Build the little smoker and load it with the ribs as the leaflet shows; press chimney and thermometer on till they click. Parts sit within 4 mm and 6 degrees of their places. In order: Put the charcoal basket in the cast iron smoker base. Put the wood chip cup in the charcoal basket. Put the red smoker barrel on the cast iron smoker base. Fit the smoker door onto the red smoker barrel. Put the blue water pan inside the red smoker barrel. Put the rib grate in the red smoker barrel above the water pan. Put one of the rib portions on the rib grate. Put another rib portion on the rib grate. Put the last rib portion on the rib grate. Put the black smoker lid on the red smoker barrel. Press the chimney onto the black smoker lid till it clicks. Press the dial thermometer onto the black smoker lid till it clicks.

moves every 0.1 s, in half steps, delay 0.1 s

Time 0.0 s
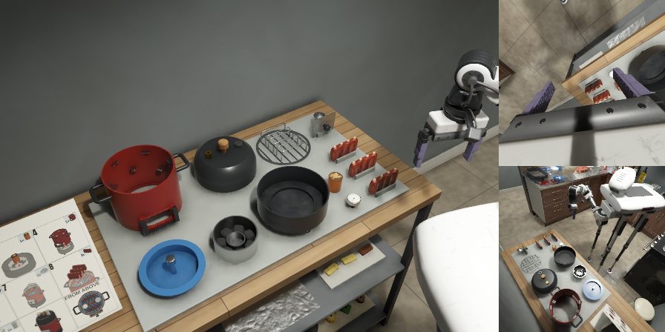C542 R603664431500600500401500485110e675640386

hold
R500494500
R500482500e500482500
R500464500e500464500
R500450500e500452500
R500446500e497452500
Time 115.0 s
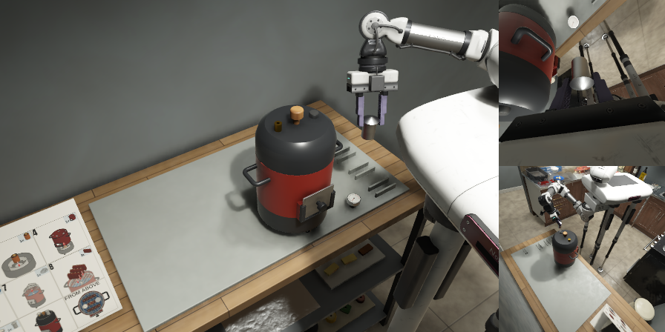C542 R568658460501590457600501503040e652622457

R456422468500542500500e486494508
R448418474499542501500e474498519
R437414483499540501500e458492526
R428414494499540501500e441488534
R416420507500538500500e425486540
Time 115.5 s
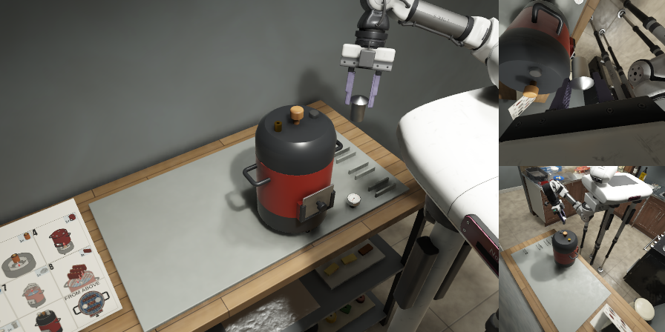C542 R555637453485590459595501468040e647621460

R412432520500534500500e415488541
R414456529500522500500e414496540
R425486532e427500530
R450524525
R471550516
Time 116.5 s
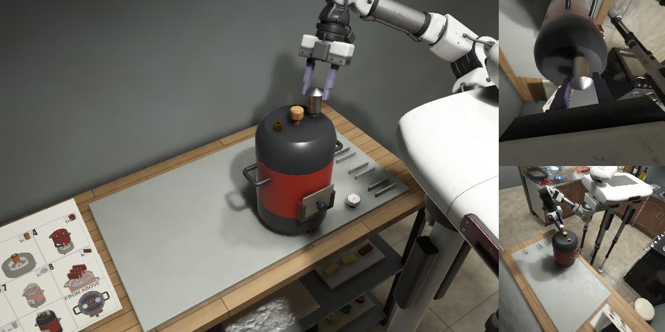C542 R532637460478590462586500450040e627623472

hold
R503504500
R503508500497500500500
R503512500
R500512500
R500518500
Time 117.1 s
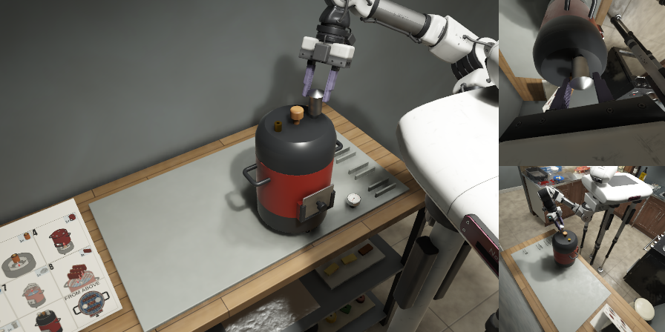C542 R533639460478589461586500450040e628625472

R500520500
R500514500
hold
hold
R500512500
R500516500
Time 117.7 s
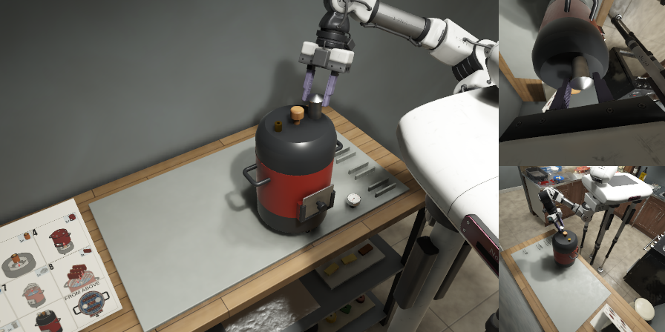C542 R533641460477589461586500450040e629626472

R501522501
R501526501
hold
hold
R500510500
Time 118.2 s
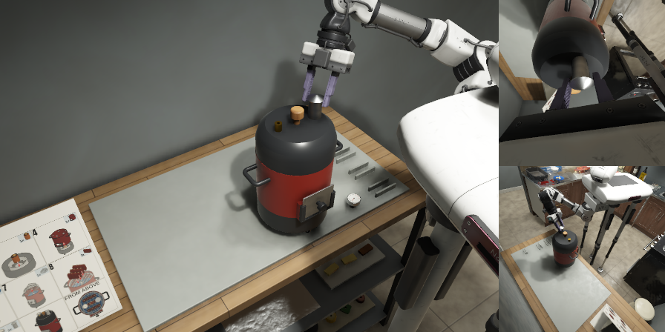C542 R533642460476589461586501450040e629627473

R500498500
R501496501
R501494501
hold
hold
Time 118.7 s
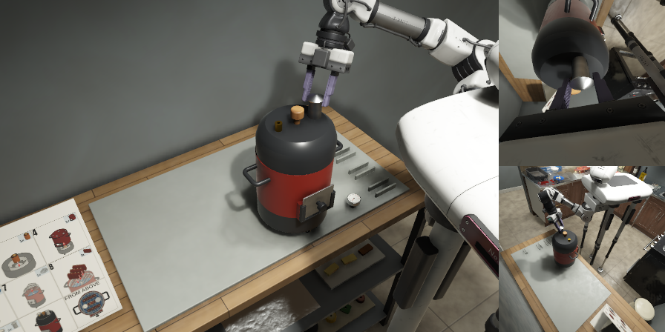C542 R533642460478590461586500450040e628626472

R500498500
R500500500500500500516
hold
R499500499
hold
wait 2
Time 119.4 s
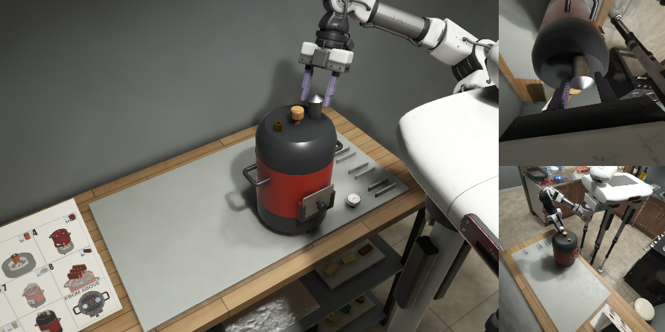C542 R532642460478590461586500450056e628625472

hold
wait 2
R500480500
R501458501
R506438503e486478494
R513436505
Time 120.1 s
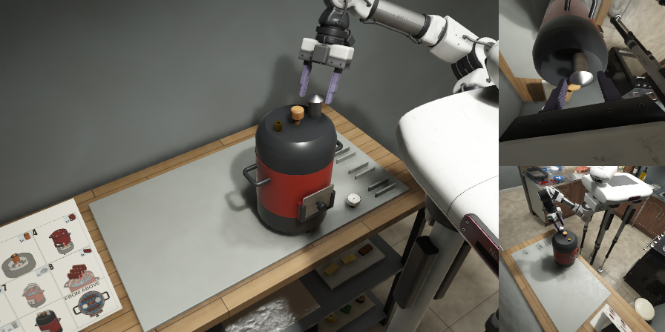C542 R533636460478590461586500450056e627622471

R528452512500502500500
R546476523
R568510532500504500500
R581540536500506500500
R584564534500506500500
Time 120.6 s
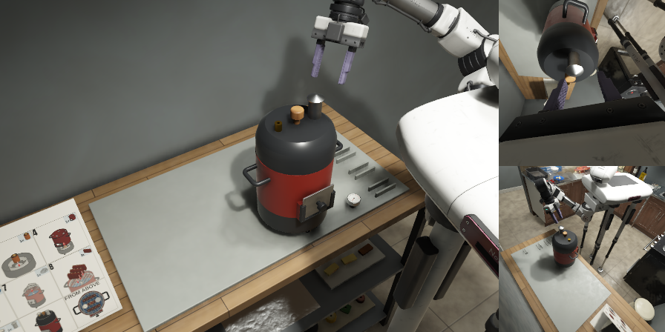C542 R544630465477590462585500448056e636624468

R578578531500506500503
R570586525501506499500
R564592522501508499504e575544465
R560596517501508499500e572540460
R556600516500508500500e565552464
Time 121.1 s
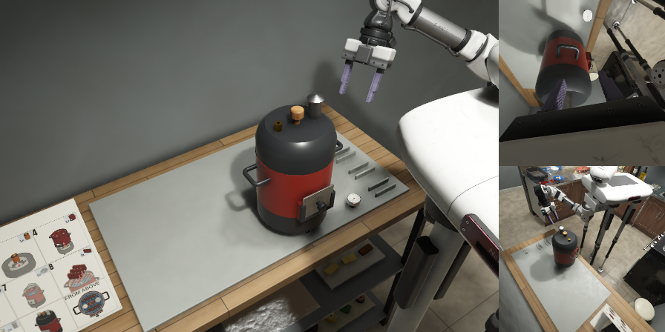C542 R562651472475590464582500443060e655638462

R548604510500506500500
R541608505501506499500
R534610498501508499500
R527610494501508499500
R519612488500508500500
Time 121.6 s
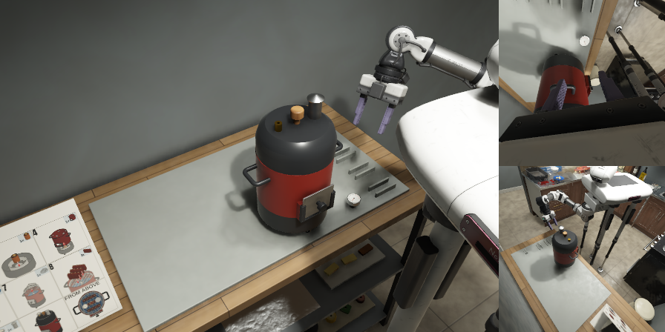C542 R573678474472590466578500437060e668653454

R508612482500506500500e526566475
R497610473501506499500
R485606467503506500500
R473600460503506500500
R465590456500506500500
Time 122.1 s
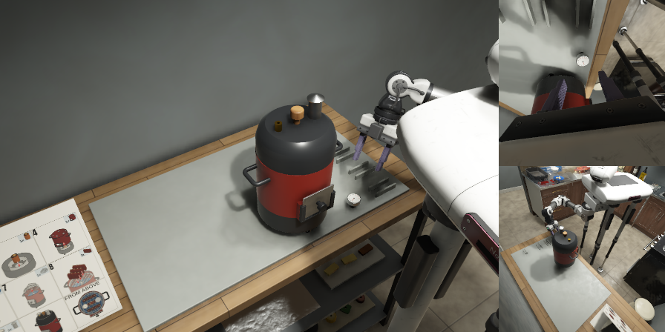C542 R573703469471590468575501433060e671665449

R464568459e491534508
R470546468500502500500e490528510
R484522483
R493508496
hold
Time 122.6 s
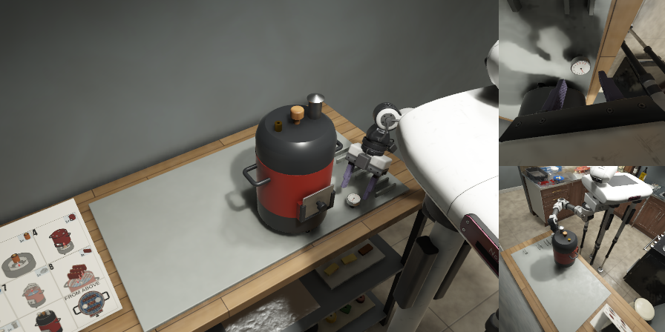C542 R566719460470590469573501431060e670673450

R500500500
hold
R501510499
R503530500
R503544500500502500500
R501546501
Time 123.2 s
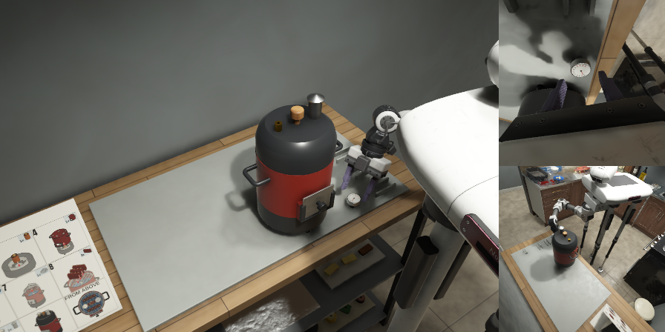C542 R566722460470590469573501431060e670674450

R500534500501500499500
hold
R500504500
hold
R500500500500500500468
hold
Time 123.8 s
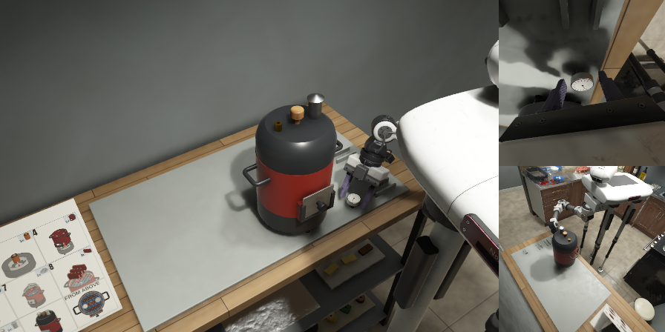C542 R566729460470591470572501431060e670677449

hold
hold
hold
hold
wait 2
R500480500
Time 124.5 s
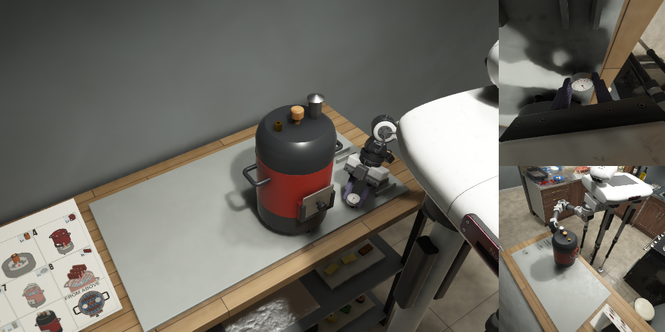C542 R566729460470591470572501431038e670677449

R503456500
R511432506e503472500
R519416515
R528402521
R530396524
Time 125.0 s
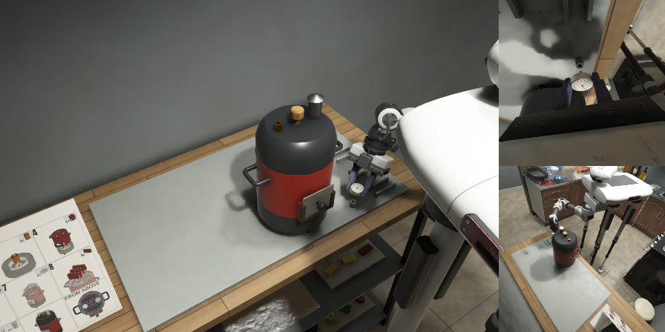C542 R569714462470591470572501431038e672669449

R530392524499502499500e510450493
R528392523
R525390523
R519388523
R512388519
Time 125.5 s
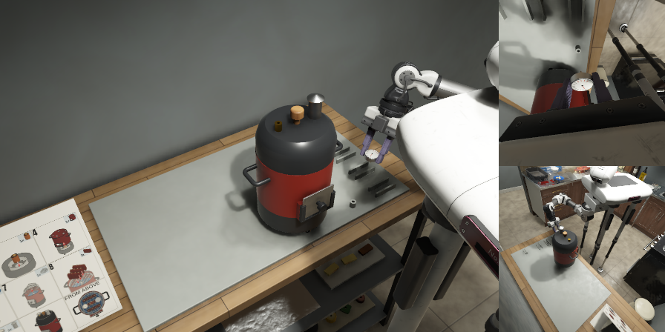C542 R575689467471591470572500430038e673658448

R507388516500502500500e484442509
R500386514e480444514
R491386511
R479388506
R466392502499502501500
